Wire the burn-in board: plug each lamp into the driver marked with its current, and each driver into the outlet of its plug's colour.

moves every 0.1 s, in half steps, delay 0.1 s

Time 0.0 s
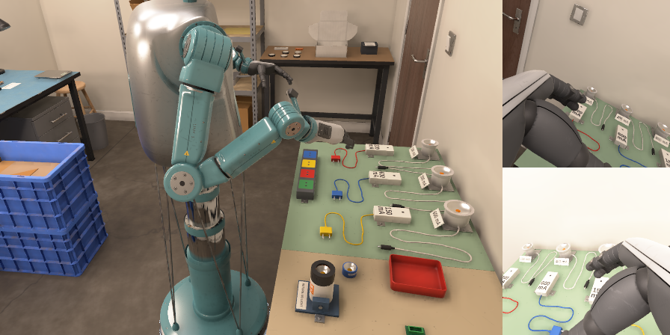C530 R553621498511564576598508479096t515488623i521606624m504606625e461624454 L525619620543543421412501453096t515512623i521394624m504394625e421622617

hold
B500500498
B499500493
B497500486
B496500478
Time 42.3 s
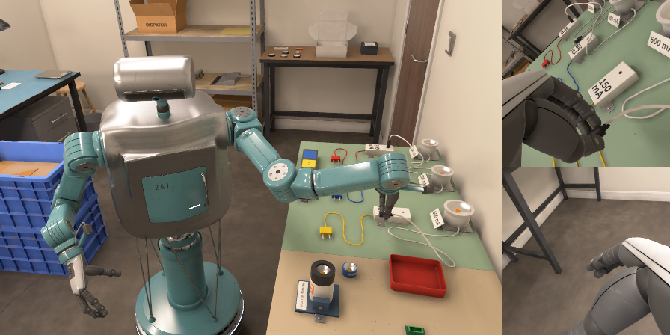C530 R399709446573568510488526404096t515488623i521606624m504606625e341688531 L592662477506600499482500402007t515465624i524443625m507443625e520642474

L496444590495520475500e496568516
L500460599495520475500e504562521
L503474605495520475500e504550521
L507484609494518477500
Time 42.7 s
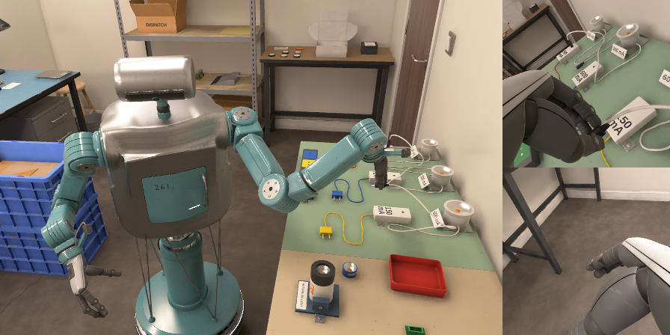C530 R399709446573568510488526404096t515488623i521606624m504606625e341688531 L592651496522597492469499405007t515465624i524443625m507443625e519654477

L508492613492516479500e521538526
L508500611492516479500e533536532
L510506612492518479500e537528532
L512510610492518479500e541518532
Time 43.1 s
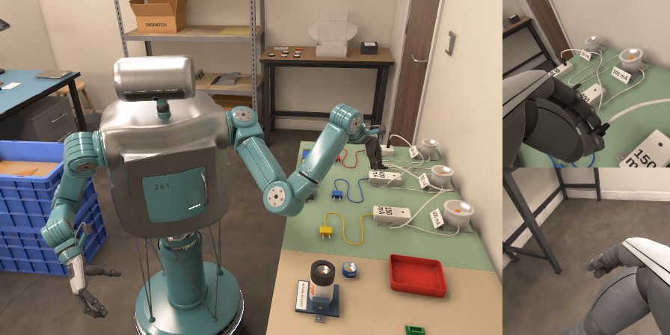C530 R399709446573568510488526404096t515488623i521606624m504606625e341688531 L595650518535592482456500410007t515465624i524443625m507443625e525661483

L514514610490516481500e546510537
L516518610490516481500e554498538
L519520609488518481500e560484539
L523524607488518479500e569482548
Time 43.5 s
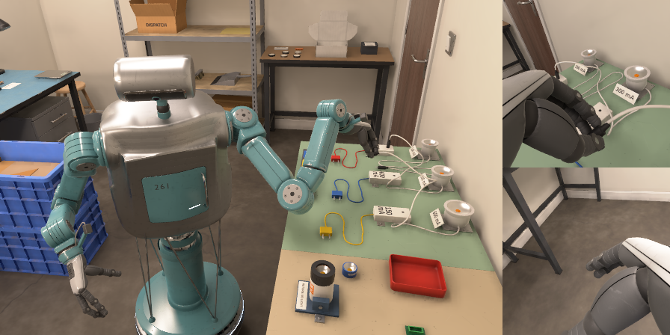C530 R399709446573568510488526404096t515488623i521606624m504606625e341687531 L599653541545585471445500416007t515465624i524443625m507443625e536660491

L525528605486520478500e574482564
L532536600484520478500e574484576
L539542591480522478500
L549554574482520480500
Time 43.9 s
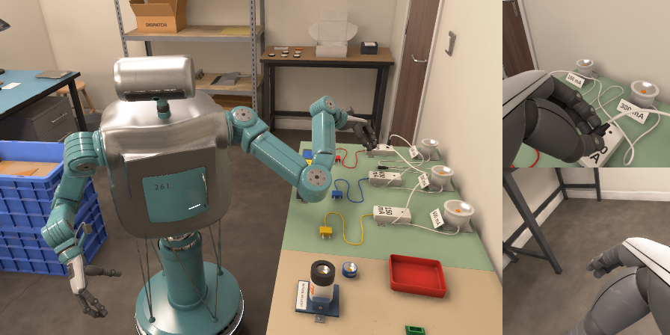C530 R399709446573568510488526404096t515488623i521606624m504606625e341688531 L605659561551573455434500425007t515465624i524443625m507443625e552656506

L561564553488514485500t503477491m498513493
L561562529493508491500
L550550507
L533532495
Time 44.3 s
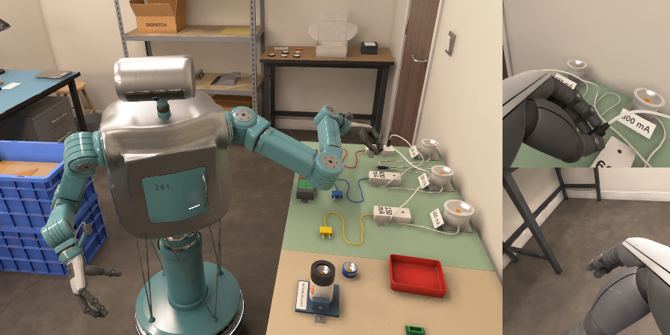C530 R399709446573568510488526404096t515488623i521606624m504606625e340688531 L617671570553564444427500432007t515465625i524443625m507443625e557656515

hold
hold
hold
hold
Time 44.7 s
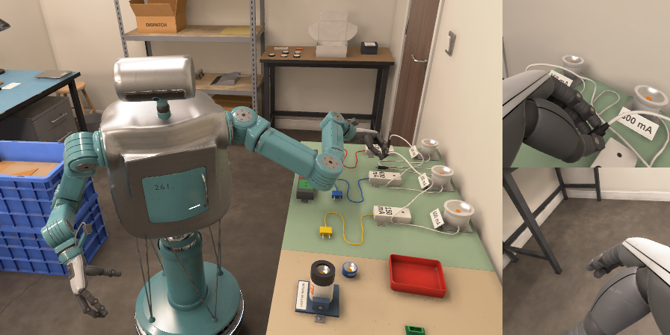C530 R399709446573568510488526404096t515488623i521606624m504606625e341688531 L619673570553564444427500432007t515466625i524443625m507443625e556657514

L507502491496500496500
L516504482489500491500
L518508478482498484500
L518510480476498479500
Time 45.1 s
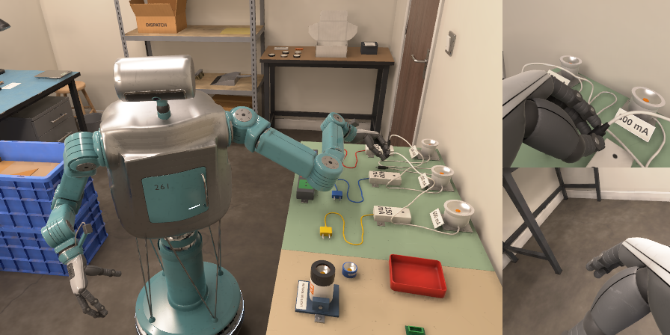C530 R399709446573568509488526404096t515488623i521606624m504606625e341688531 L622674567555559441427500432007t515466625i524443625m507443625e556656512

L516514484472498477500
L514516483470500477500
L514516485470500477500
L514518485472500475500
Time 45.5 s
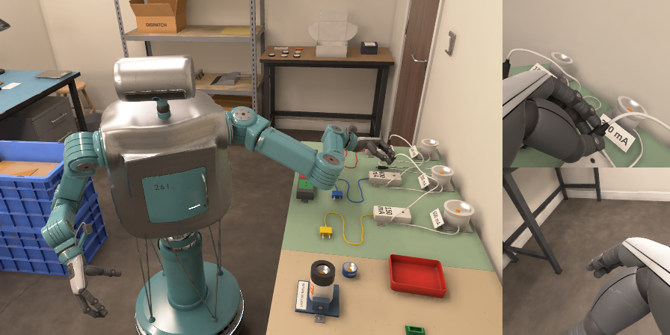C530 R399709446573568509488526404096t515488623i521606624m504606625e341688531 L625676563564536432428498431007t515466625i524443625m507443625e556654512

L511520487472498475500
L509522489474498477500e509494513
L507522491481500486500
L505522494491500493500
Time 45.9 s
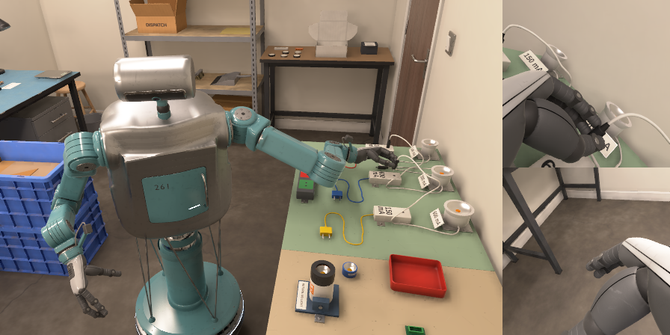C530 R399709446573568510488526404096t515488623i521606624m504606625e341688531 L628679560568511428428497431007t515466625i524443625m507443625e558653514

L502520498496500498500
L502514498
L500510500
L500508500
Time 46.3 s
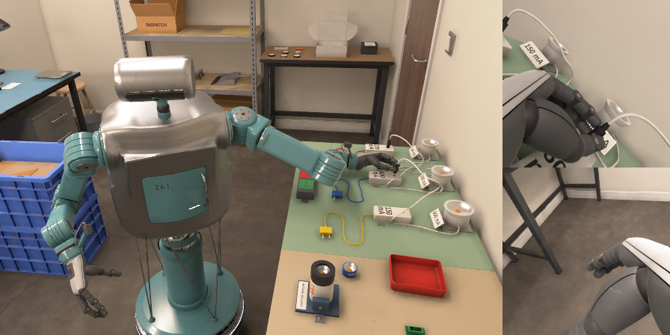C530 R399709446573568509488526404096t515488623i521606624m504606625e341688531 L628682560569508428428497431007t515466625i524443625m507443625e558654515

L500508500
L500506500
L500506500
L500506500502500502500
